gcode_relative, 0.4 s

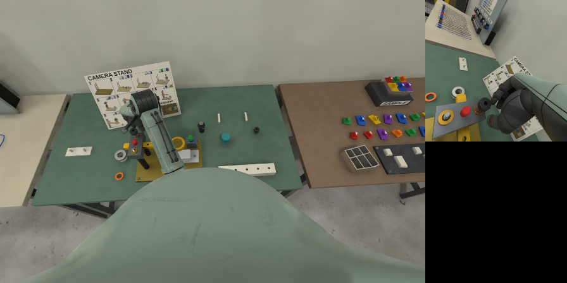R 582 286 242, 0 0 -100, 69 72 0, 24, tips 20 34 149, 31 77 150, 9 78 150, -13 49 80. Base. Camera 95 -3 942, 49 -3 -87, -6 -100 0

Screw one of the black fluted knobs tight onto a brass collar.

G91 G1 X-16.5 Y32.4 Z0.0
M100 (base) 0.1 0.0 0.0
